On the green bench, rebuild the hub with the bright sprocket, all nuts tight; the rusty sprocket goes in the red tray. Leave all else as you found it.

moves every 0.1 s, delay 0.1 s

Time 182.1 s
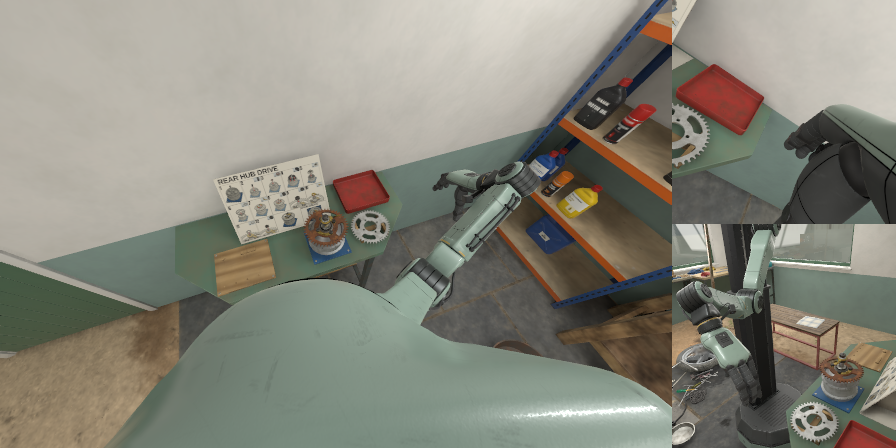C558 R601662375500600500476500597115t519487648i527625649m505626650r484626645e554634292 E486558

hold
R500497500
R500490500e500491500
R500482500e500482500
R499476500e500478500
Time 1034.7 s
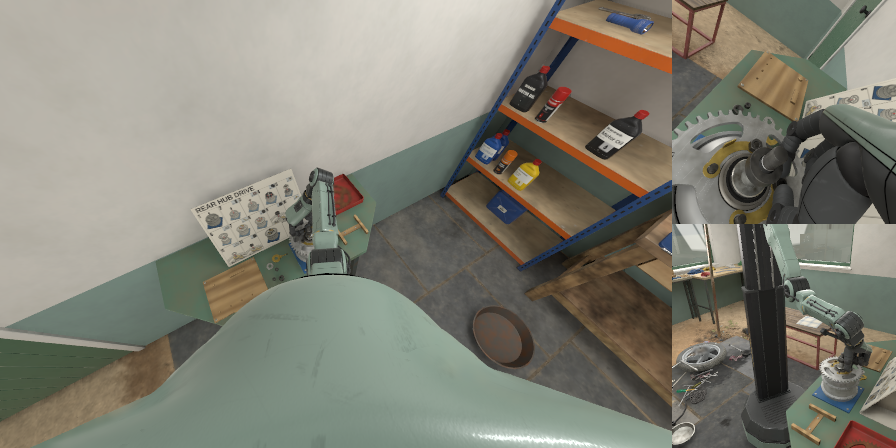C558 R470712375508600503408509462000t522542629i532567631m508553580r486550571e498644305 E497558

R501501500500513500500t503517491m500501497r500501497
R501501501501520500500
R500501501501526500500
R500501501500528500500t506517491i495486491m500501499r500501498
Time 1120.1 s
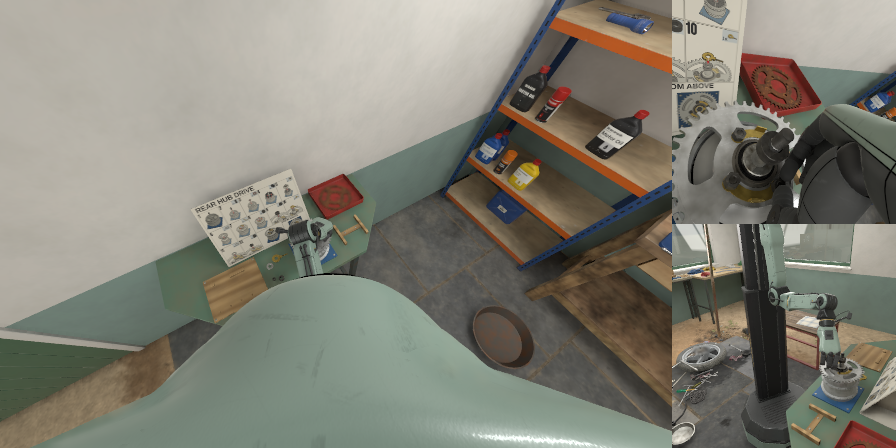C558 R485712361496600493548509587000t522541629i524568631m508553589r487548580e499663255 E497558

R499500498500534500500t502510495i502492495
R499500498499537500500i502491495m500500496r500500496
R499500499499540500500t501510495m500500496r500500497
R498500499500541500500m500500496r500500497
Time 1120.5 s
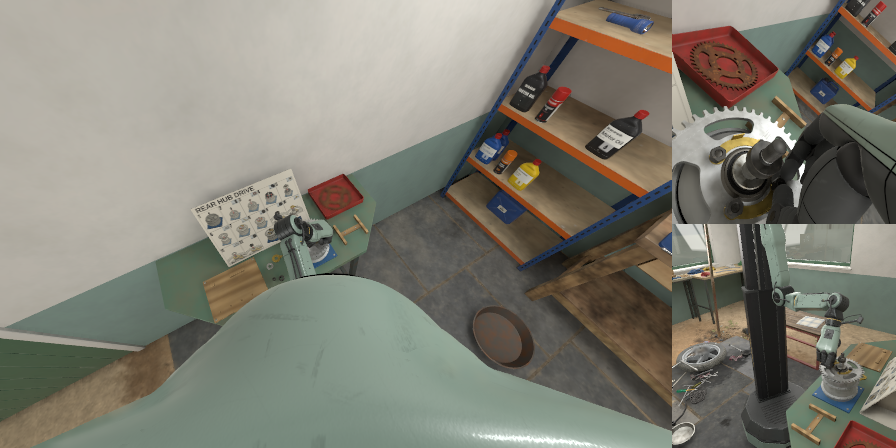C558 R485712360492600496587509549000t522541629i525568631m508553584r487548575e495661265 E497558

R498500499500540500500m500500496r500501497
R499500500499527500500
R500499501499511500500m500500497r500501497
R500500501499502500500m500500497r500501497
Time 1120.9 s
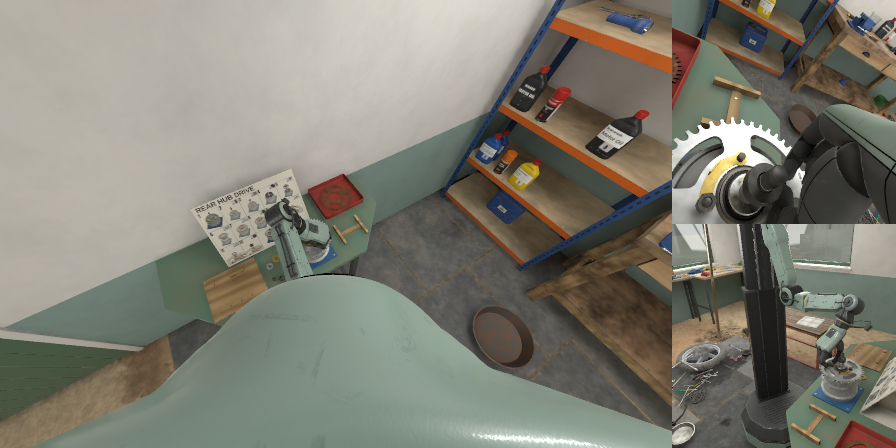C558 R484712359491600500600508504000t522541629i525568631m508553580r487549571e491659274 E497558

hold
Rt501509496i501492496m500501498r500501499
R501499501t500504498i500497498m500501500
R501497501500499500500t500499500i501500500m500500501r500499501
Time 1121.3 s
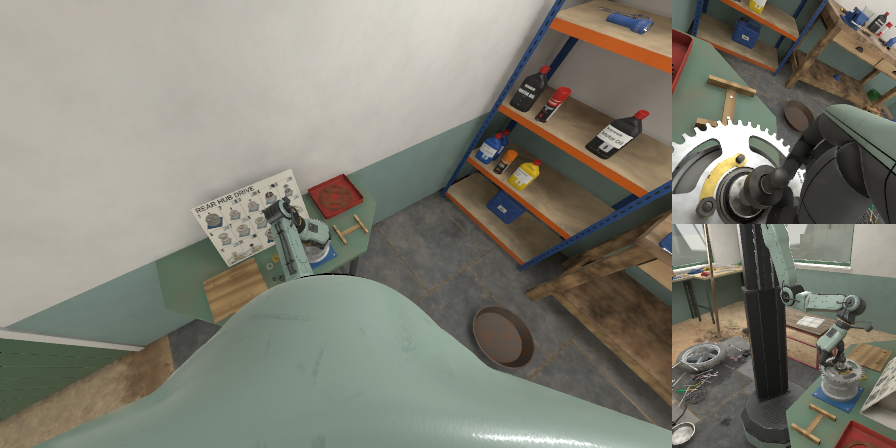C558 R484712360492600500600509503001t522541629i524568631m508554576r487551568e490658275 E497558

R501496501500486500500i500501500m500499502
R502497502500468500500t500499500i500502500
R502499501500460500500t500497500i499505500m500499504r500499503
R501500500500460500500i499505500m500500507r500499506
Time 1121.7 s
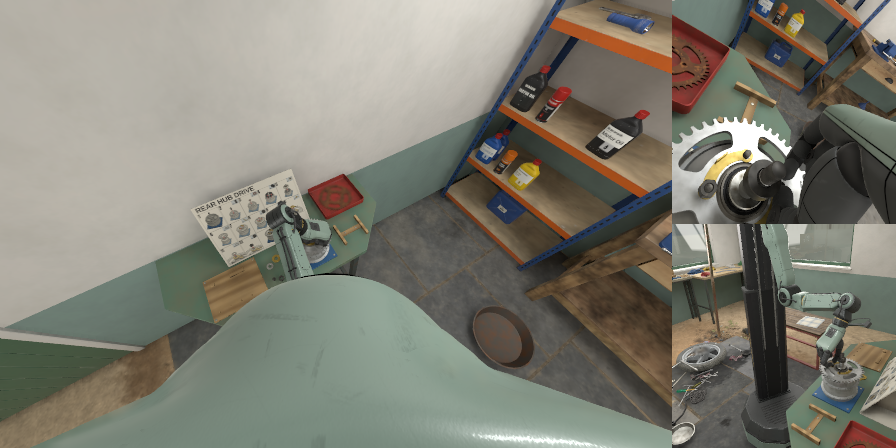C558 R485711360492600496591509541003t522540629i525570631m508552579r487549570e494661267 E497558

R500501501500461501500t500499500m500500507r500499507
R500502501501463501500m500500506r500500506
R500503501501465500500m500500503r500500504
R500503501501466500500m500500503r500500503
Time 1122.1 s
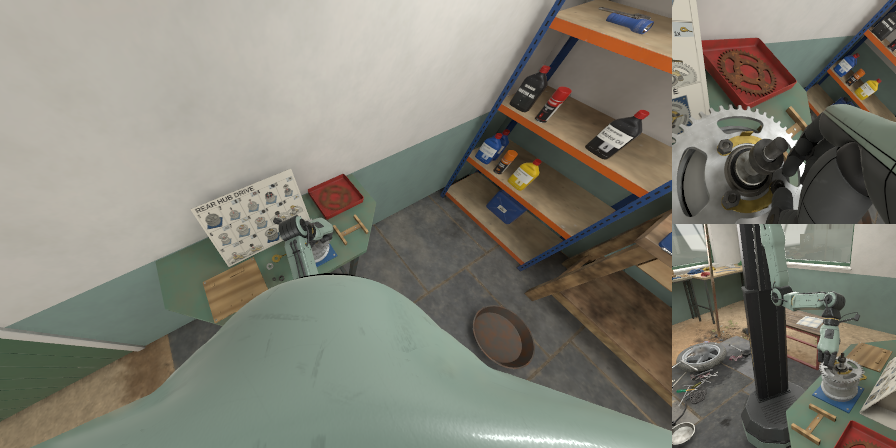C558 R485712361496600492555509583005t522539629i524574631m508552587r487548578e499663256 E497558

R500502501501473501500
R500501500501486501500
hold
hold
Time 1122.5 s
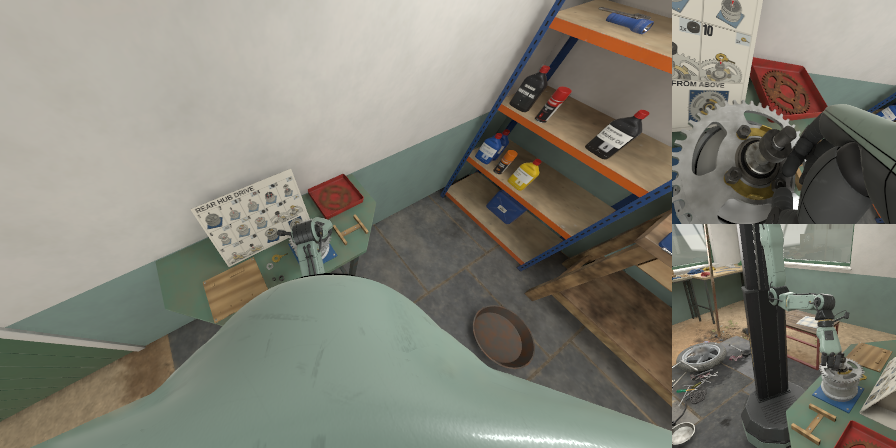C558 R485712361497600492532509594005t522539629i524574631m508552589r487548580e501664252 E497558

R500500500
R500500500500501500500t500503499i500496499
Rt501505500i501494500
R500500500500501500500
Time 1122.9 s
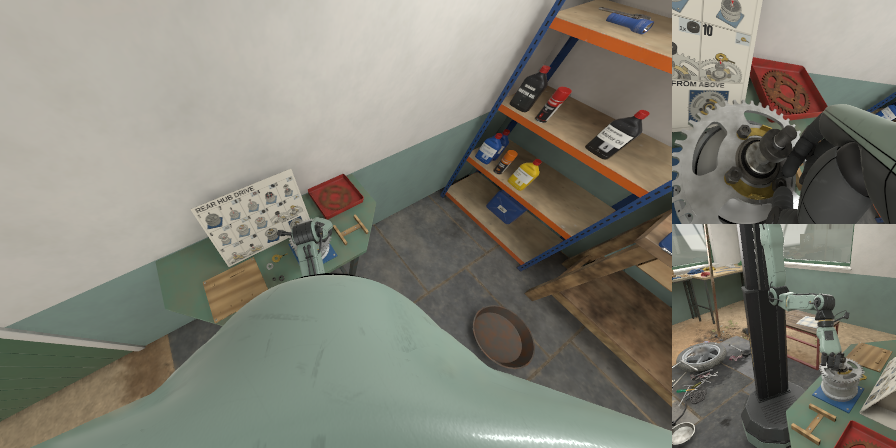C558 R485712361497600492533509594002t522541629i524571631m508552589r487548580e501664253 E497558

R500500500500502500500t500499500i500495500
R500500500500505500500i500497500
R500500500500510500500t500503498i500497498r500500499
R500500499500517500500t501507497i501494496m500500497r500500497
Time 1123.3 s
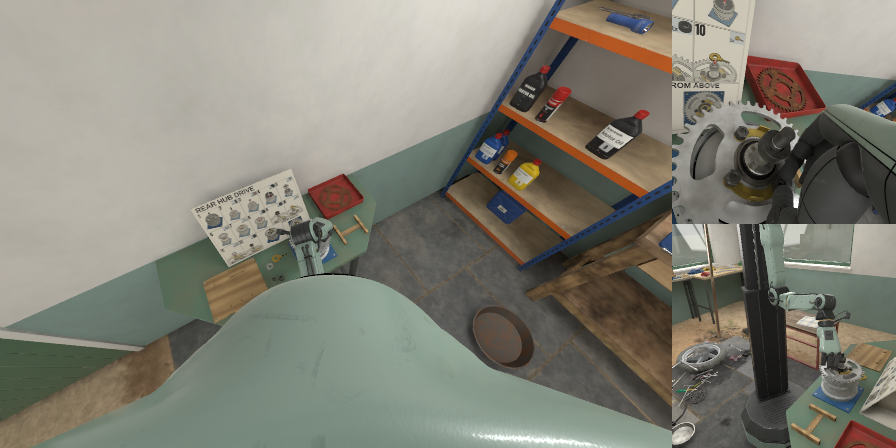C558 R485712361496600492541508591000t522541629i524568631m508552589r487548580e500663253 E497558

R500500498500526500500t502510496i502492495m500500496r500500496
R500500498499532500500r500500496
R499501498499536500500i502491495m500500496r500500496
R499501499500538499500t501510495m500500496r500500497
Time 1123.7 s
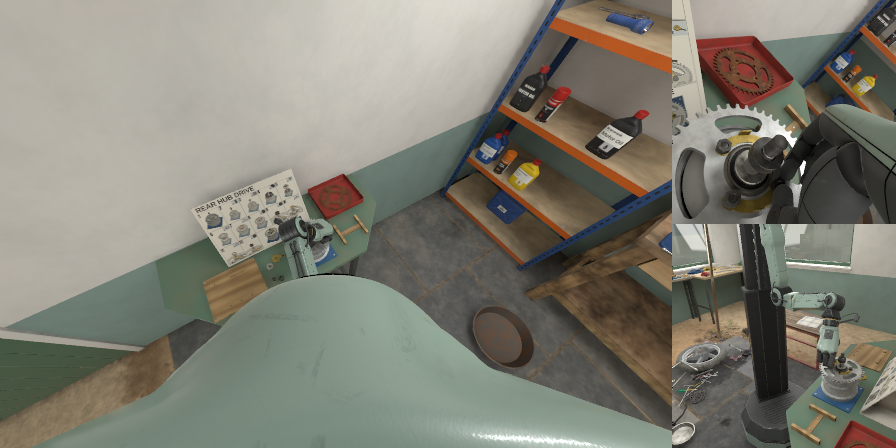C558 R485712360493600495577509563000t522541629i525568631m508552584r487548574e497662260 E497558

R499501499500540499500m500500496r500500497
R498501499499541500500m500500496r500501497
R499500500499536500500
R500500500499521500500m500500497r500501497
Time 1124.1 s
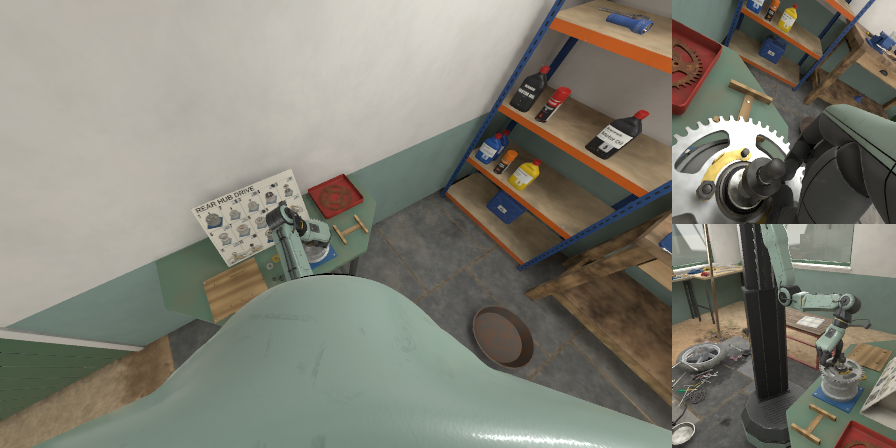C558 R484712360492600500599508509000t522541629i525568631m508552579r487549571e491659273 E497558

hold
Rm500501498r500501498
hold
R501500501t501507497i501494497
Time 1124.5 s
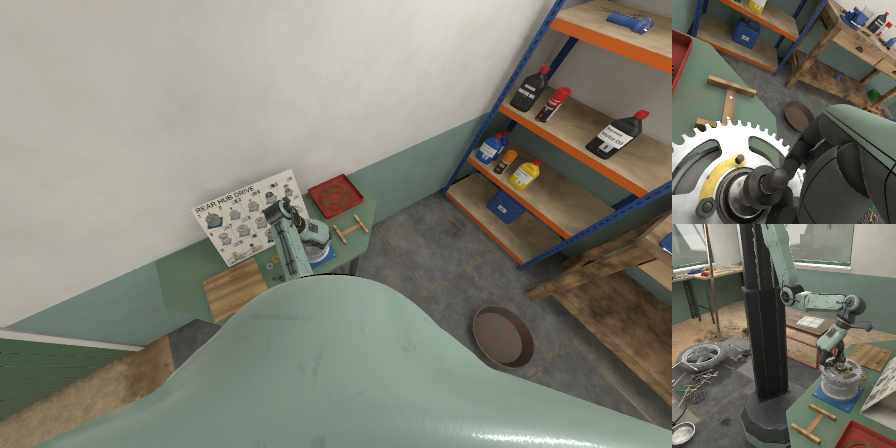C558 R484712360492600500600508503000t522541629i525568631m508553577r487550568e490658275 E497558

R501499501t500502499i500499499m500499501
R501497501500495500500t500499500i500501500r500499501
R501497502500479500500
R502498502500464500500t500499500i500502500m500500501
R502499500500460500500t500497500i499505500m500500506r500499505
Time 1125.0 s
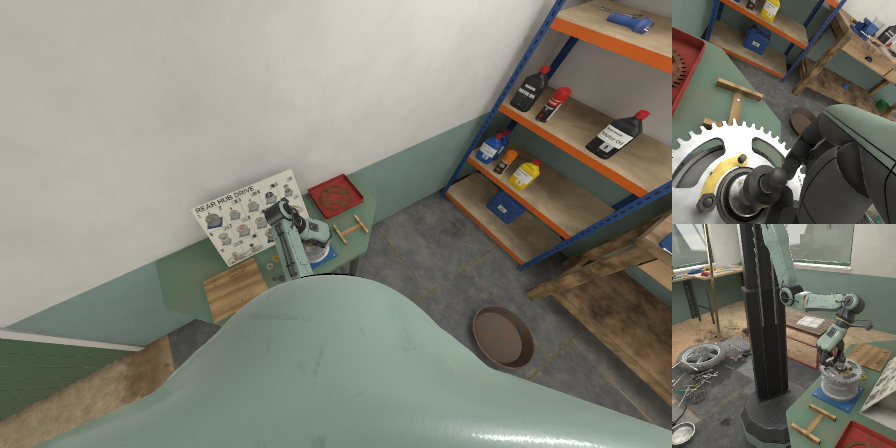C558 R484711360492600498597508524001t522540629i525569631m508552578r487549569e493660268 E497558

R501500500500460501500t500498500m500500507r500499507
R500501501500461501500t500499500m500500508r500499507
R500502502501463500500m500500506r500500506
R499503502501465500500
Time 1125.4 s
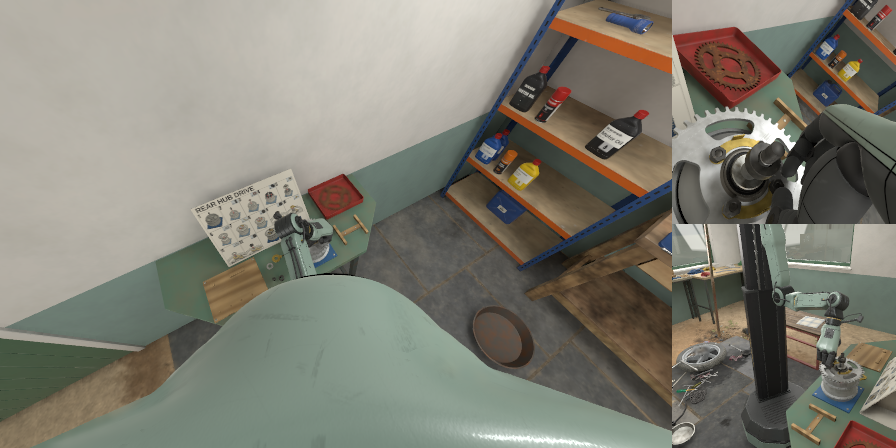C558 R485711361494600493566509574005t522538629i524573631m508552586r487548576e499663257 E497558

R500503501501467501500m500501502
R500501500501478501500
R500500500
Rm500500501
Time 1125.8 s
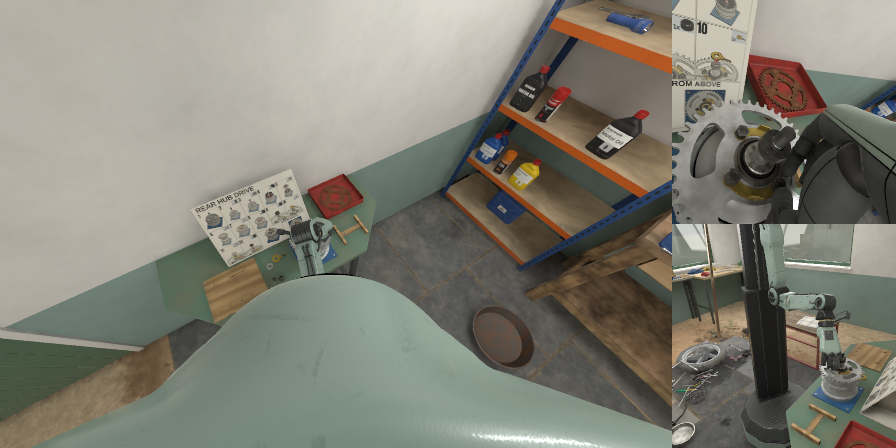C558 R485712361497600492533509594006t522539629i524574631m508553589r487548579e501664253 E497558

hold
Rt500501500i500498500
Rt500505500i500495500
R500500500500501500500i500495500
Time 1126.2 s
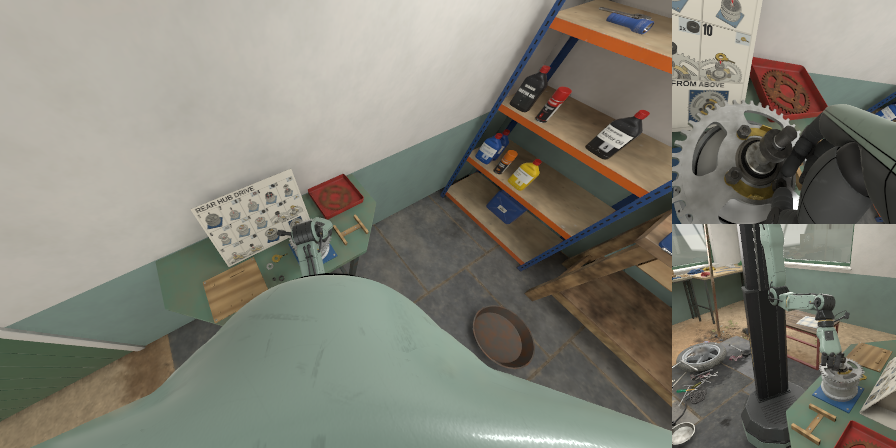C558 R485712361497600492533509594004t522539629i524573631m508552590r487548579e501664252 E497558

R500500500t500504500i500494500
R500500500500502500500t501499499i501494500
R500500500500507500500t501501498i501498498
R500501499500512500500t501505496i501496496m500500497r500500498
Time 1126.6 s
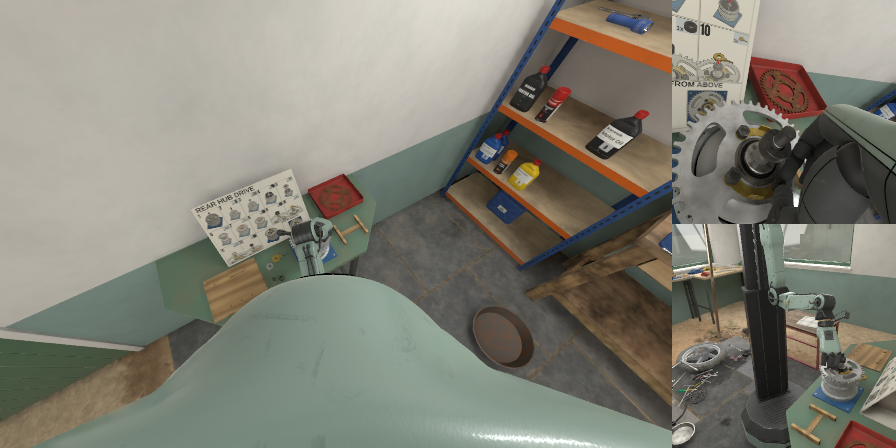C558 R485712361497600492536509593000t522541630i524568632m508552590r487548579e501663253 E497558

R500501498500521500500t501509495i501494495m500499496r500500496
R500500498500529500500t501510496i501492496
R499500499500534500500m500500496r500500496
R499500499499537500500m500500496r500500497
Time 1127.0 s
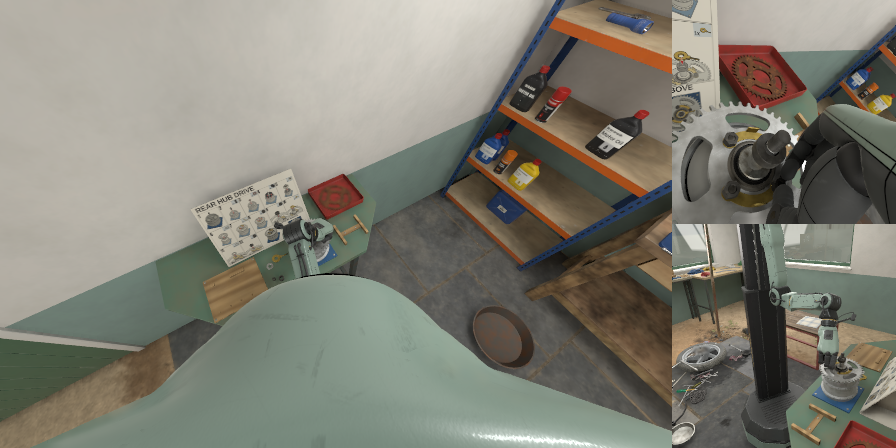C558 R485712360494600494566508574000t522541629i524568631m508552586r487548575e498663258 E497558

R499500499499539500500m500500496r500500497
R499500499499540499500m500500496r500501497
R499500499499541499500
R499500500499531500500m500500496r500501497
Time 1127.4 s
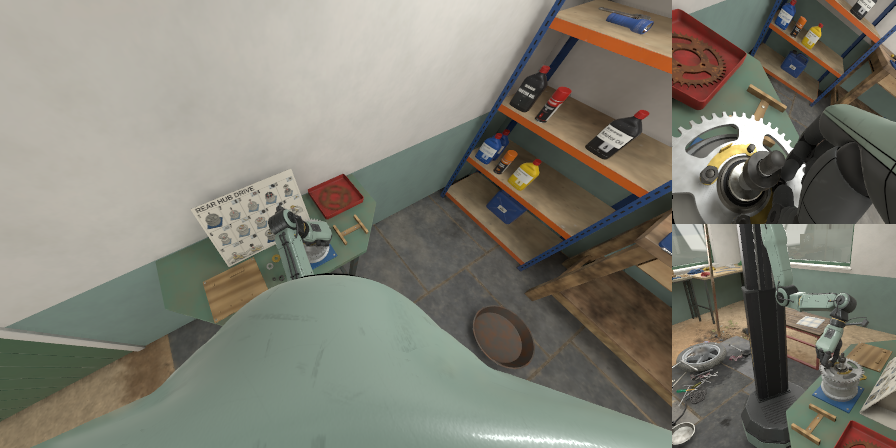C558 R484712360492600498597508524000t522541629i524568631m508552580r487549571e492659272 E497558

R500500501499514500500
R501500501m500501497r500501498
hold
Rm500502499r499501499
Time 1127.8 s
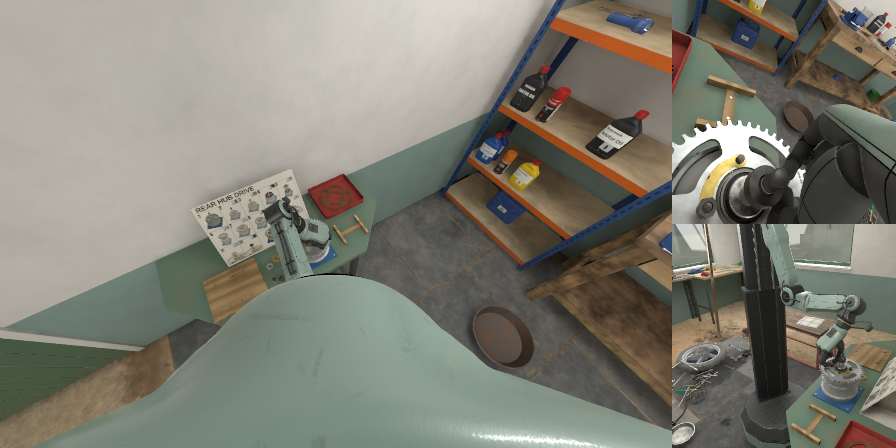C558 R484712360492600500600508503000t522541629i524568631m508553577r487550569e490658275 E497558

R501499501t501504498i501496498m500501500
R501498501t500499500i500501500m500499501r500499501
R501497501500489501500r501499501
R502497502500472501500t500499500
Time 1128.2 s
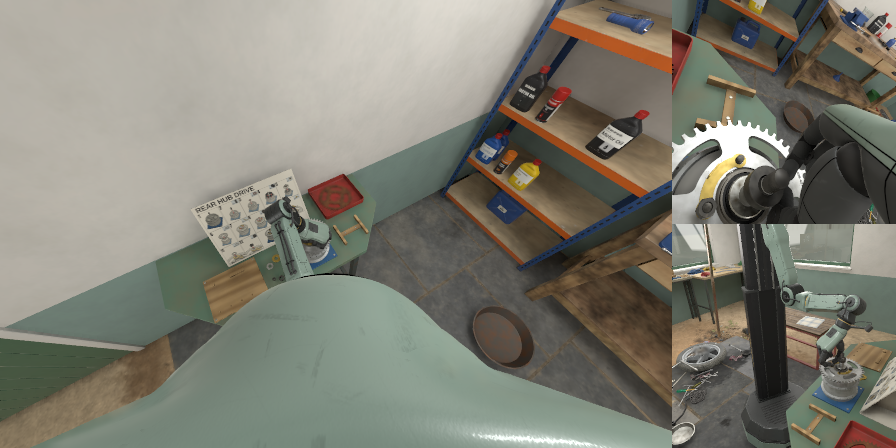C558 R484712360492600499599508505001t522541629i525568631m508553577r486550569e491659273 E497558

R502498501500462500500t500498500i499504500m500499503r500499503
R501499500501460500500t500498500i499505500m500500507r500499506
R500501501501460500500t500499500m500500507r500499507
R500502502501462500500m500500508r500500507
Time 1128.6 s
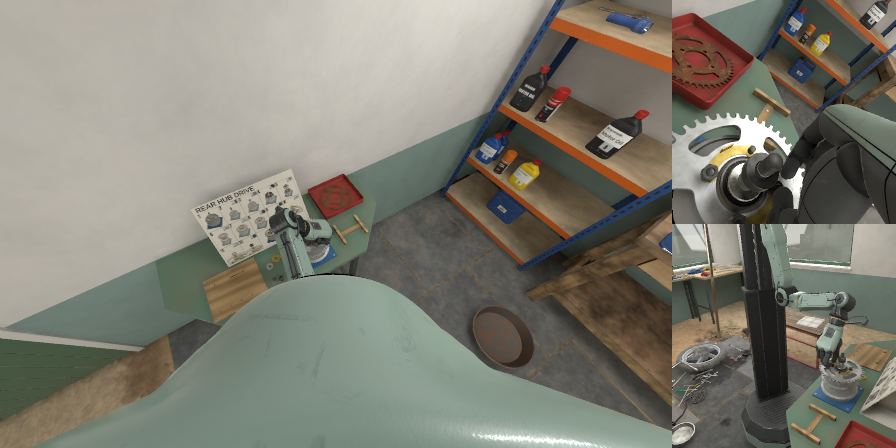C558 R485711360493600494581509557004t522539629i524573631m508552582r487549573e497662261 E497558

R500503502500464500500m500500506
R499503501500466501500m500500503r500500503
R500502501501471501500m500501502
R500501500501484500500
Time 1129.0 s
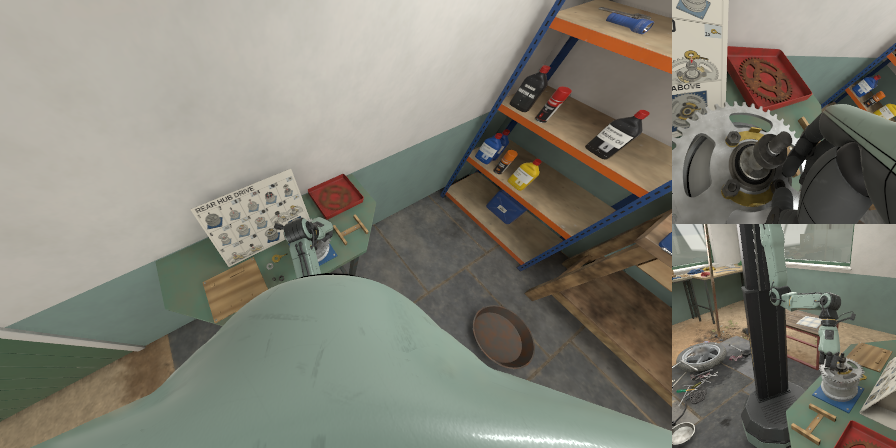C558 R485712361497600491541509591005t522539629i524574631m508552588r487549579e500663253 E497558

R500501500501495500500
hold
hold
Rt501503499i501497499
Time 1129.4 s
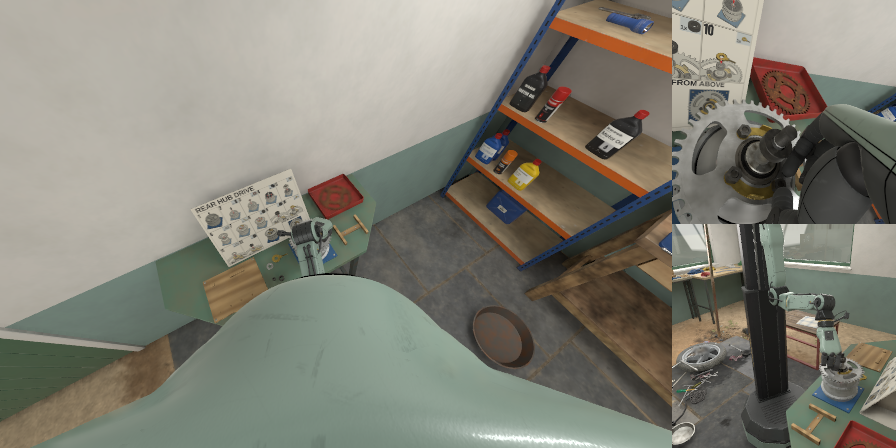C558 R485712361498600492532508594005t522539629i524574631m508553589r487548579e501664252 E497558

Rt501505500i501494500
hold
Rt500499500i500495500
hold
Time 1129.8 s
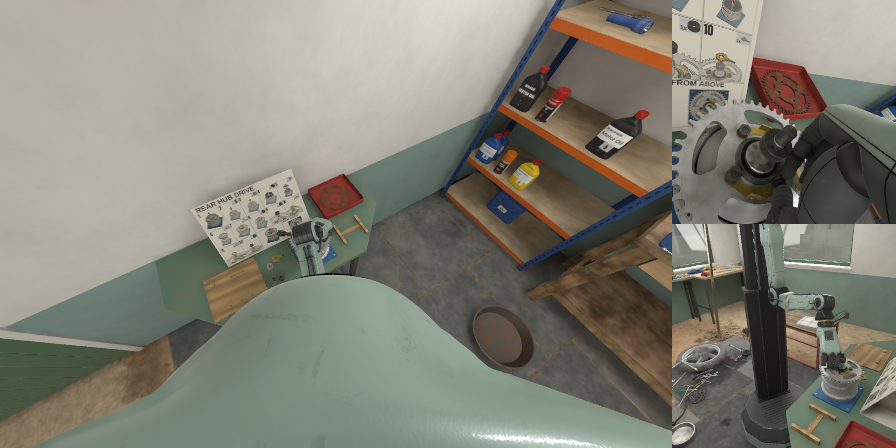C558 R485712361498600492532508594000t522541630i525569631m508553590r487548579e501664253 E497558

Rt501504497i501495497m500500499r500500499
Ri501497498m500500497r500500498
R500500499500501500500i501496498m500500496r500500497
R500500499500502500500t501506498r500500497
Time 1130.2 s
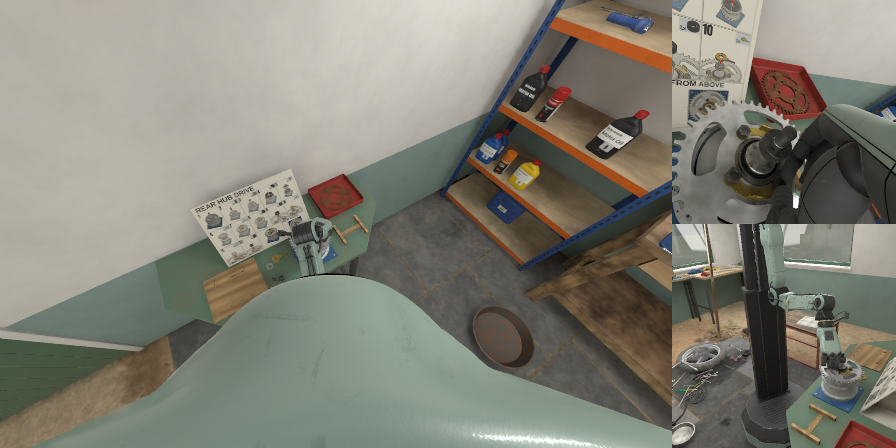C558 R485712361497600492532508594001t522540629i525568631m508553587r487548578e501664252 E497558

Ri501494497m500500497r500501497
R500500499500503500500t501507497
R500500499500509500500
R500500499500516500500t500508496i501493496m500500498r500500498
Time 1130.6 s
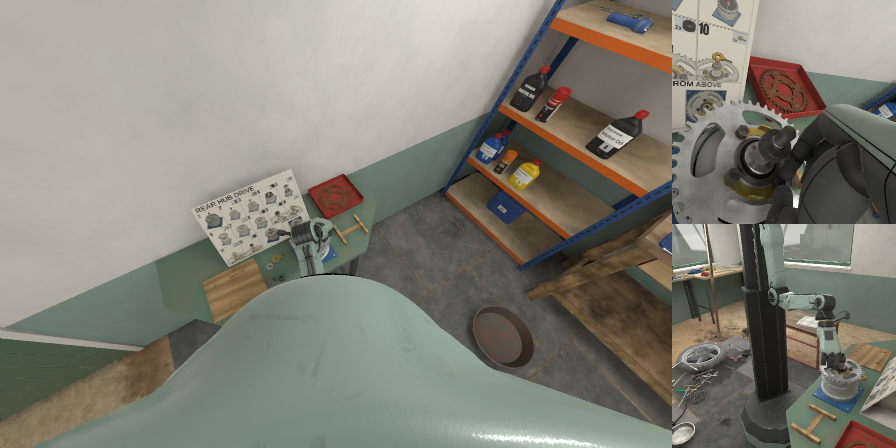C558 R485712361497600492537508592000t523541629i525568631m508553584r487549575e500663253 E497558

R500500499500524500500
R500500498500531500500t501509496i502492496m500500498
R500500498499535500500t501510495i501491495r500501499
R499500498499538500500
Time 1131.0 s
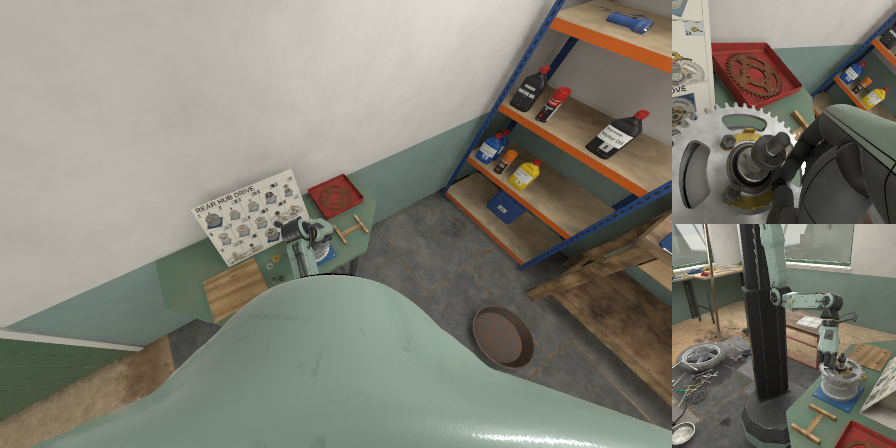C558 R485712360494600494571508570000t522541629i525568631m508553582r487549573e497663260 E497558

R499500499500540500500t502511495i502490495m500500499r500501499
R499500499500541500500
R499500499499538500500t502512494i502489494m500500498r500500498
R499500500499524500500
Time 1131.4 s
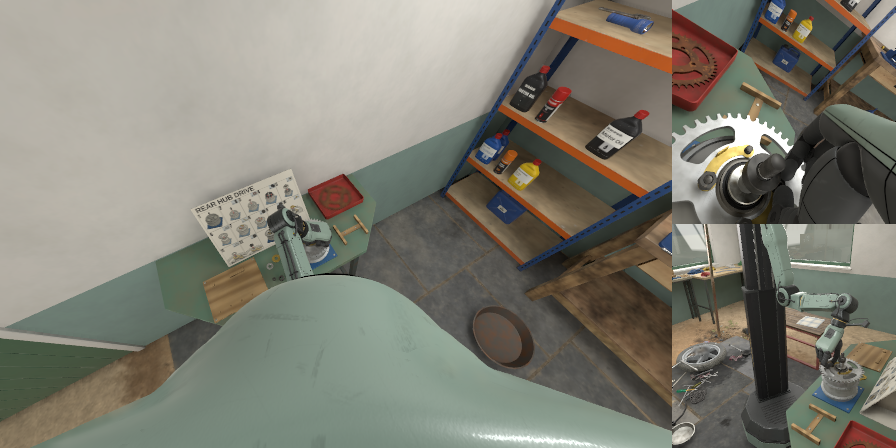C558 R484712360492600499598509517000t522541629i526568631m508553581r487551572e491659273 E497558

Rt502514493i501488493
hold
Rt504515492i503487492m500501498r499501499
Rt503512494i502490494m500501499
